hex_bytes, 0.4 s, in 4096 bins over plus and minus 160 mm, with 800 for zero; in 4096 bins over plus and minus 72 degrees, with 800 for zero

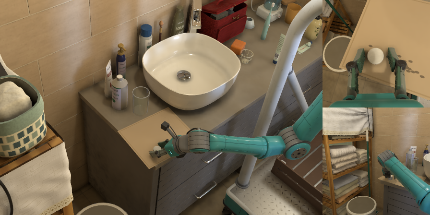R 75 1319 1067, -59 71 39, 55 0 83, 48. Camera 1340, 5 71 70, 100 -7 0

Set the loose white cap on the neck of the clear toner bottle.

805800804800800800BCA
